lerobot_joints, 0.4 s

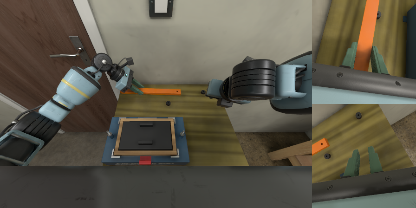R joints 118 52 -93 135 59 -93 -80, 462 -230 169, 50 -16 -85, -30 -95 0, 20. L joints 78 24 -46 78 -95 79 -56, 580 77 78, -1 -68 -73, -100 3 -1, 29. Torso joints 417. Base. Head 0 54. Camera 181 0 514, 58 0 -81, 0 -100 0
{"right_j1.pos": 118.0, "right_j2.pos": 52.4, "right_j3.pos": -93.4, "right_j4.pos": 134.9, "right_j5.pos": 58.6, "right_j6.pos": -93.4, "right_j7.pos": -80.2, "right_grip.pos": 18, "left_j1.pos": 77.9, "left_j2.pos": 24.4, "left_j3.pos": -45.8, "left_j4.pos": 77.6, "left_j5.pos": -94.7, "left_j6.pos": 79.3, "left_j7.pos": -56.2, "left_grip.pos": 27, "t1.pos": 416.9, "forward.pos": 0.0, "left.pos": 0.0, "turn_left.pos": 0.0, "pan.pos": 0.0, "tilt.pos": 54.4}

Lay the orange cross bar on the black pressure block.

{"right_j1.pos": 118.0, "right_j2.pos": 52.4, "right_j3.pos": -93.4, "right_j4.pos": 134.9, "right_j5.pos": 58.6, "right_j6.pos": -93.5, "right_j7.pos": -80.2, "right_grip.pos": 18, "left_j1.pos": 71.9, "left_j2.pos": 34.8, "left_j3.pos": -43.5, "left_j4.pos": 105.5, "left_j5.pos": -94.0, "left_j6.pos": 79.2, "left_j7.pos": -38.2, "left_grip.pos": 0, "t1.pos": 417.0, "forward.pos": -0.1, "left.pos": 0.0, "turn_left.pos": 0.0, "pan.pos": 0.0, "tilt.pos": 54.4}
